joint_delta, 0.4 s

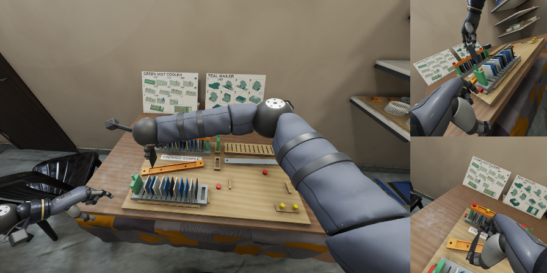R joints 93 4 -97 89 52 -76 113, 568 123 1006, 7 29 -95, 97 -25 0, 33, tips 16 14 125, 15 80 126, 6 45 62, -10 42 56, -22 42 51. L joints 3 78 -28 101 138 -38 -65, 436 315 881, 2 -43 -90, -69 65 -32, 47, tips 15 -4 124, 15 -88 126, 6 -43 74, -10 -40 66, -22 -39 59. Torso joints 713. Base. Head -10 41. Camera 133 -14 1432, 74 -13 -66, -18 -98 0

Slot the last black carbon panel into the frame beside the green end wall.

R425420550516427390540485t501512499i500488499m500500500r500499501l500500500 L503493497494495498499501t500500500i500499500m500500499r500500500l500500500 T504 B500500500
